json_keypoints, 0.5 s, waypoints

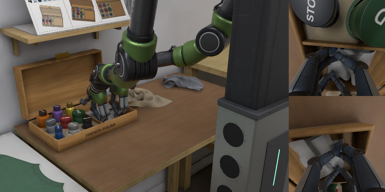R 562 -9 851, -1 11 -99, -100 -7 0, 0, tips 0 0 142, 12 2 145, -12 2 145. L 561 77 848, 1 -10 -99, 100 7 0, 0, tips 0 2 140, 12 -7 145, -12 -2 142. Base. Camera -597 809 1527, 71 -59 -39, -64 -77 1
{"right": {"points": [563.3, -21.2, 970.1, 571.8, -7.8, 850.7, 551.8, -9.3, 850.8], "thumb": [0.0, -0.3, 141.7], "index": [11.5, 1.7, 144.6], "middle": [-11.5, 1.9, 144.5]}, "left": {"points": [559.4, 89.1, 967.2, 570.8, 77.6, 847.9, 550.9, 76.1, 847.8], "thumb": [0.0, 1.9, 139.7], "index": [11.5, -7.3, 144.8], "middle": [-11.5, -1.9, 142.4]}, "base": [0.0, 0.0, 0.000]}

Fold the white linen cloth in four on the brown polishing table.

{"right": {"points": [574.4, -20.3, 972.8, 590.3, -6.3, 853.1, 551.8, -9.2, 853.9], "thumb": [0.0, -20.1, 145.4], "index": [11.5, 19.4, 146.3], "middle": [-11.5, 19.3, 146.3]}, "left": {"points": [559.3, 89.0, 967.1, 570.7, 77.6, 847.8, 550.7, 76.1, 847.7], "thumb": [0.0, -14.5, 129.9], "index": [11.5, 12.5, 134.8], "middle": [-11.5, 9.9, 135.7]}, "base": [0.0, 0.1, 0.000]}
